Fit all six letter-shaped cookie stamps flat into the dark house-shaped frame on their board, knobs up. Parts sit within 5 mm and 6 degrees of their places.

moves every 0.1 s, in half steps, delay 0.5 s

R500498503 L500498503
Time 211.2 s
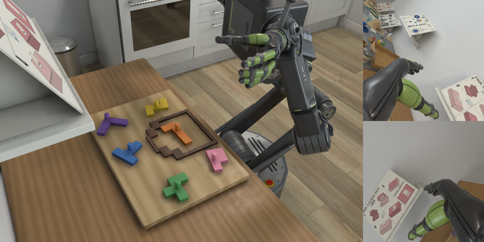C541 R474575489470494405404503529096t515488623i521606624m504606625r487607622l472604602e485572596 L529580397406488467467501594096t515512623i521394624m504394625r487393622l472396602e592653413

hold
Li501500500r500511501l500502501
Li502500500m501500500r500542494l502524507
Lm502500500r502564467l506554496
Lr503553448l507562468
Li501500500r502525453l504539454
Lr501504475l501512464
Ll501500483
Lr500500497l501500495
Ll501500496
L497498505499502498500l500500498
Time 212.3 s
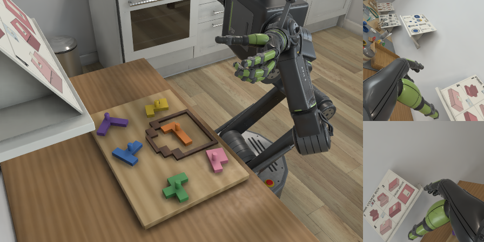C541 R474575489470494405404503529096t515488623i521606624m504606625r487607622l472604602e485572596 L528580397406488467467501594096t515512623i523394624m506394625r489456593l477448599e592653413

L489500509499504496500
L482502512501506494500e489498499
L474504516499508493500e482500499
L465504520498512491500e480498498
L460506527498514488500e479494496
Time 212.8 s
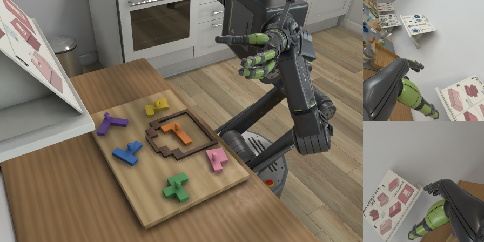C541 R474575489470494405404503529096t515488623i521606624m504606625r487607622l472604602e485572596 L528580397406488467467501594096t515512623i524395624m506394625r490460567l479461561e592653413

L455508531496516485500e476492496
L450508537495518484500e472490497
L447508545493522482500e469488497
L443508550491524479500e468484495
L441512557490524477500e465480495
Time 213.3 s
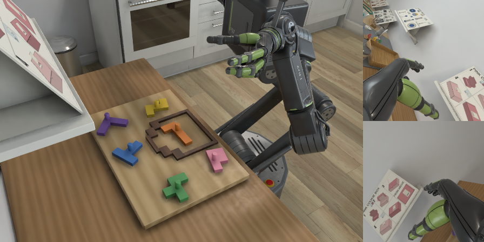C541 R474575489470494405404503529096t515488623i521606624m504606625r487607622l472604602e485572596 L522581400404494474474503596096t515512623i524395624m506394625r490460566l478461560e589652412

L440514563488526476500e463478496
L442514569486528476500e463474496
L446516574482528474500e463470496
L449518577480528472500e463464496
L453520579479528471500e465462495
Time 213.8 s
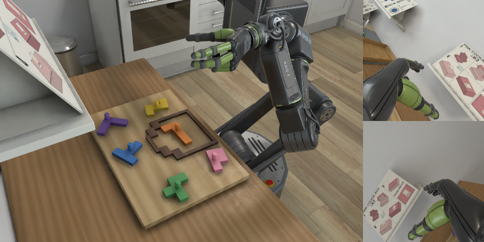C541 R474575489470494405404503529096t515488623i521606624m504606625r487607622l472604602e485572596 L508585411401510492493511599096t515512623i524395624m506394625r490460566l478461560e581648411

L460524578475528469500e466460496
L464526577472528468500e470452498
L470530575471526470500e473450498
L477534567469524468500e476448499
L483536559468524467500e478444502
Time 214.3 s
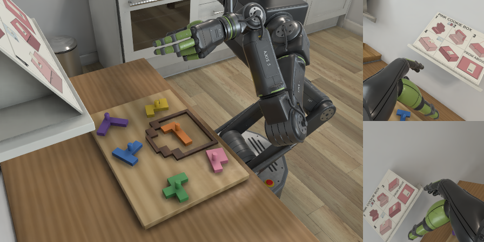C541 R474575489470494405404503529096t515488623i521606624m504606625r487607622l472604602e485572595 L491591431407535513522524595096t515512623i524395624m506394625r490460566l478461560e570640410

L490534552467522468500e483438504
Re501498502 L495538542465518466500e485440504
L499538531465516466500e488442504
R502498503 L503536520468512467500e492440506
L507534509469510468500e499436508
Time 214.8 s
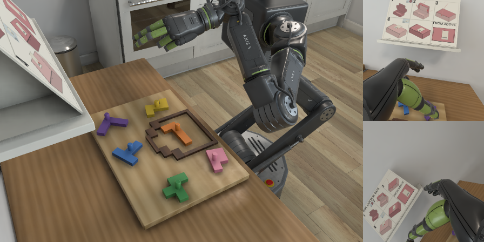C541 R474575489470494405404503529096t515488623i521606624m504606625r487607622l472604602e485572595 L482601451427565521553535577096t515512623i524395624m506394625r490460566l478461560e561627410

L512532498468508469500e505440506
L514528489469506468500e505444509
L516524482472502468500e507446509
L520520477475500472500e512448511
L522516473477498475500e513454510
